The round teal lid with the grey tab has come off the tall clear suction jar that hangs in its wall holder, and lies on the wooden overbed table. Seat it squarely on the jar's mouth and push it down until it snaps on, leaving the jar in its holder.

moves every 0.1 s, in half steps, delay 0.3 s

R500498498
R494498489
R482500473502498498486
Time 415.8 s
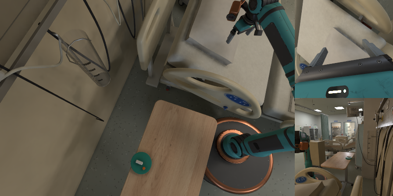C572 R613704397500600500409500458110

R463504446505496495500
R444508422511494492473
R429512402515492491500
R424512393516490491467
R424512393519490492500
R424514393521490494486
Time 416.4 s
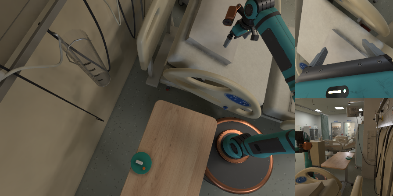C572 R606705388504600504410505456092

R424514395524490495500
R424514393524488497487
R424514395526488499500
R424514393527486503500
R422514393530484506500
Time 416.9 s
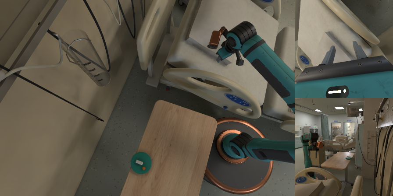C572 R591708367509598518414516452056

R422514393530482508500
R422516393529482513500
R421516391528480517500
R419516392528478519500
R419516390527478521500
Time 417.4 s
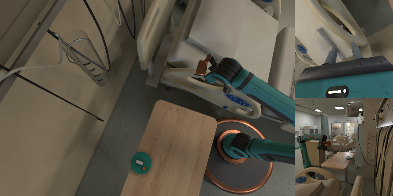C572 R574712344505592539419527448042

R417518390525476524500
R416518388522476526500
R416518388520474529500
R416520386516474529500
R414520387514474530500
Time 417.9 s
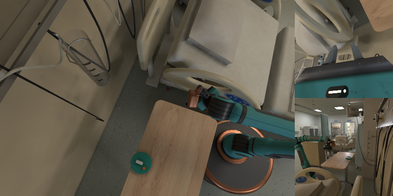C572 R556716321486581558424529442042

R414522387512474530500
R414522387508474529500
R414522385505474527500
R412524385503474526500
R412524385501476526500
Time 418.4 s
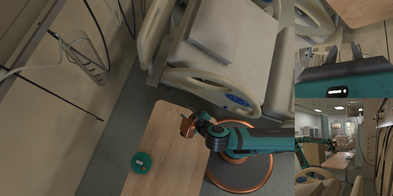C572 R538720297460567563431522432042

R412524387499476525500
R412526387496476521500
R411528389496476519500
R411530389495478515500
R411532389495478513500
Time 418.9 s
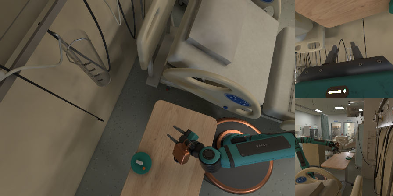C572 R517726270435553554442511419042

R411532391494480511500
R411536393494482509500
R412540395493482507500
R418546406495484503500
R425548421496488501500
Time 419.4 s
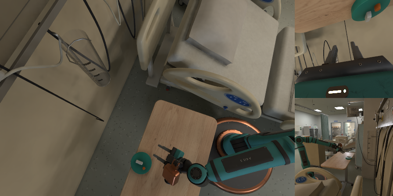C572 R500732249423548542454503411042

R442544446500492498500
R461538467501496496500
R481524485
hold
hold
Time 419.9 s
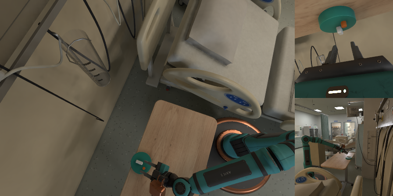C572 R481743229418548532463499407042

hold
hold
hold
R504496497
R504494497
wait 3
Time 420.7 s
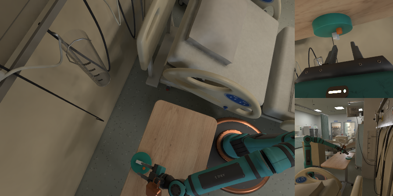C572 R480745228419549532463500407042

R506496509501500504500
R510498518501500506500
R506506529502500510500
R500516531502500510500
R493530524502498510500
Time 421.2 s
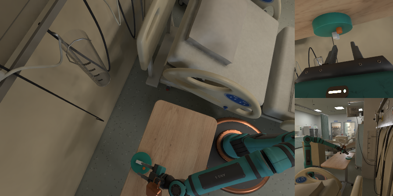C572 R480745229418547532463500407042

R493536514503498505500
R495532505
R498522500
R500508500
hold
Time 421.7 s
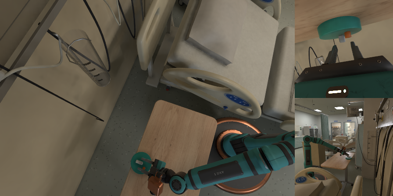C572 R479750234415542532464499407042

hold
R502498500500500500468
hold
hold
hold
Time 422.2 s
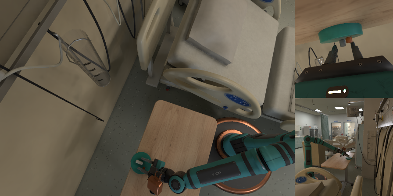C572 R479753234415542532464500407042

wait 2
R500482500500500502495
R493468505499500504504
R473456518496502501500
R451456532495504497500
R431472542494502489500
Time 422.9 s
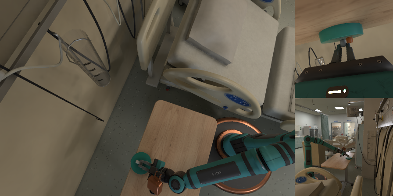C572 R479752234415542532464500407016

R424490548495500483500
R424516546494498481500
R433532542494496481500
R451542530497496484500
R473538518500498488500
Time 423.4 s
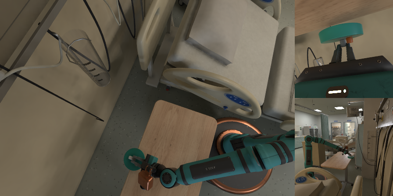C572 R468746241418548532463498407016

R489530506
R494524501
R494518501
R495514503
R496514503
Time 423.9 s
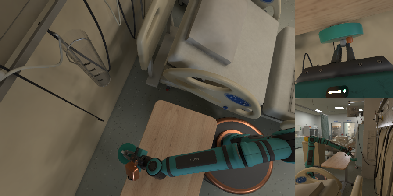C572 R457754247423557529465500406016

R498514500
R500510500
hold
hold
hold
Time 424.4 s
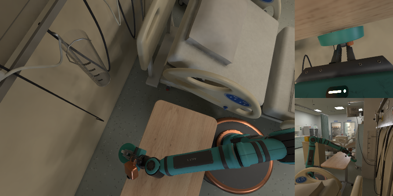C572 R456758248424558529465500406016

R504480499499500504490
R505456503499500506500
R506418511498502511500
R508390521496502513500
R511374533497502515500
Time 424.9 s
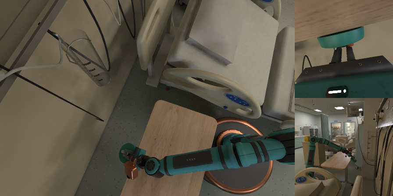C572 R455758248423557529465500406015

R512370540498502513500
R511372547500502510500
R512374551500502510500
R513378556500502508500
R514380558502502508500
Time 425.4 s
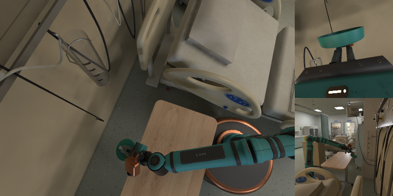C572 R457734254419551529464495407015

R512380561501502506500
R513382563501502506500
R511384567501500506500
R512384569
R510386571503498505500
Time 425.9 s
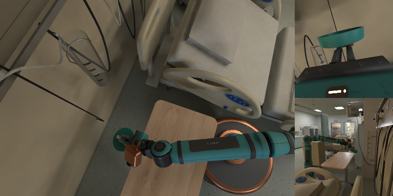C572 R459706268417546530463493407015

R510386571503498505500
R509388574505498507500
R509388576505498507500
R507390578505498507500
R505390578506498509500
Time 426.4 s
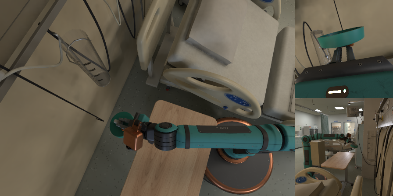C572 R461682283414543529464493407015

R504392581506498509500
R502394581506498511500
R500394584508498511500
R496394584508498511500
R493394587511498512500
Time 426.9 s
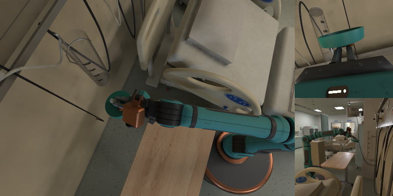C572 R462661299412538529466495406015

R487398588511500512500
R481402589511502514500
R477404590509504515500
R465410593509504515500
R453418591507506515500
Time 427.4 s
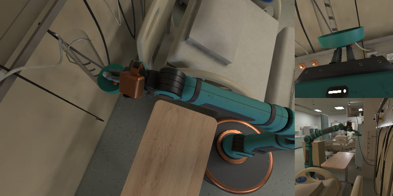C572 R459639318409529530468498405015

R441438581507506513500
R436456568504506511500
R446476545
R462486526501502506500
R482494510
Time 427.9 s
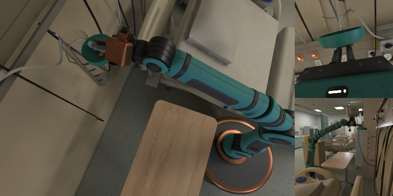C572 R449622338408519534465500406015

hold
hold
hold
hold
R481498508504500507500
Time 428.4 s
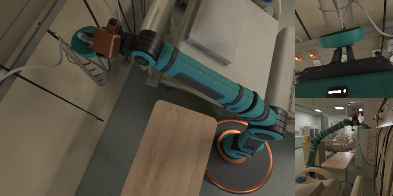C572 R442620343408516536464500407015

R459498518507500513500
R442508526507500517500
R442516526507500517500
R455516519505500517500
R462516516505500515500
R470512512504500511500
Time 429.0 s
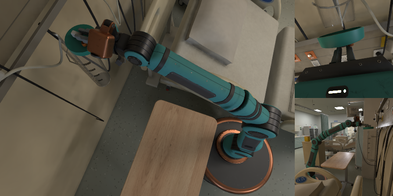C572 R435622346407509536464500407015

R475506509504500509500
R483500505
R487500505
R493500504
R496502503500500498500
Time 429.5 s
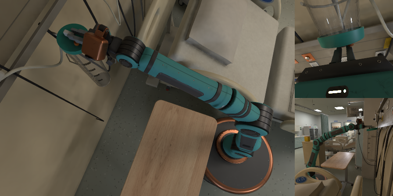C572 R427625349407499536464500407015

R500504500499500496500
R498506500496500493500
R498510500496500491500
R498510500495500487500
R498510500495500485500
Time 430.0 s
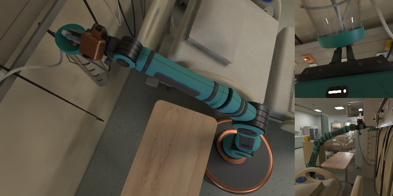C572 R425626350407500536464500407015

R498508500495500485500
R500506500493500487500
R502506500496500489500
hold
hold
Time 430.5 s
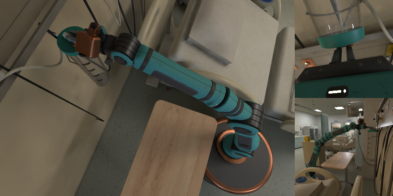C572 R423629350407511536464500407015

hold
R500502500
R500508500
R498512500
R496516501
R492520502
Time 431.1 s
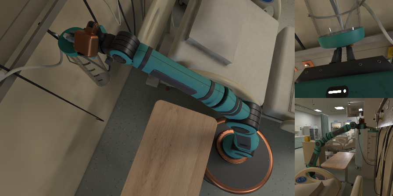C572 R423630351408515536464500407015

R492524502
R493524504497500496500
hold
hold
R496514501
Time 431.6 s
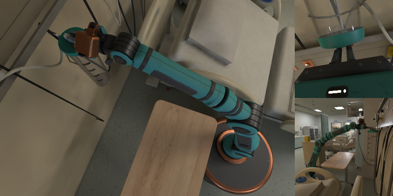C572 R423630351408513536464500407015

R498506500
R500502500
R502500498
R502498498
R502498500500500498510
R504498499500500498509
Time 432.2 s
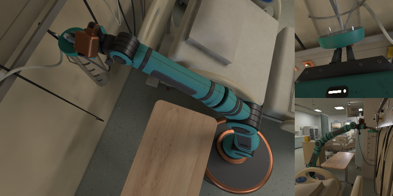C572 R423630351408514536463500407015

hold
hold
R505494497500500500510
R504492497
R505486497500500500512
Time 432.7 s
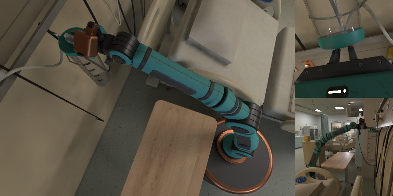C572 R423631351408515536463500407024

R509480496
R519476492500500500514
R534472487
R553468479500500500525
R576468471
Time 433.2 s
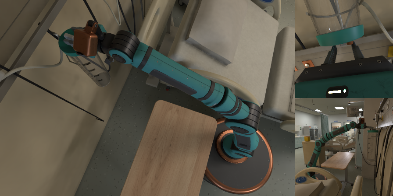C572 R424629350408516536463500407056

R593470463500500500530
R604476459
R602482459
R589488466
R568492474
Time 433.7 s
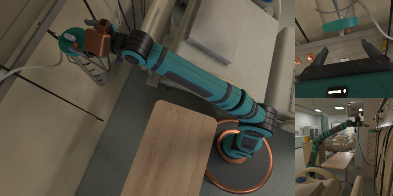C572 R439623344408515536463500407110

R542494485
hold
hold
hold
hold
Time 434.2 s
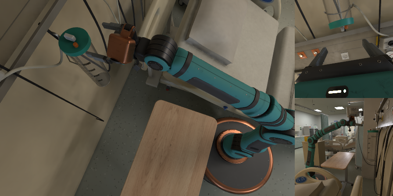C572 R453621339408515536463500407110

hold
R504496497
R504496497
R505496497
R505496497
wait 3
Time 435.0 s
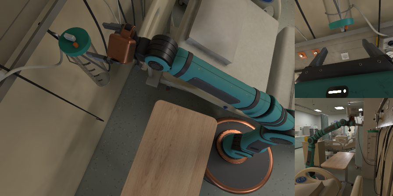C572 R453621339408516536463500407110

hold
hold
hold
hold
hold
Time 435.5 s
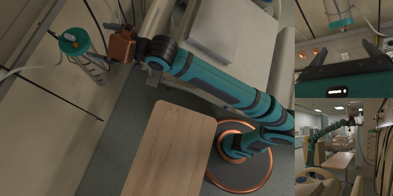C572 R453621339408516536463500407110

hold
hold
hold
hold
hold
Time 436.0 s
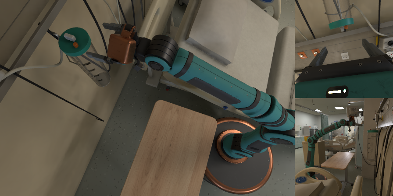C572 R453621339408516536463500407110

done
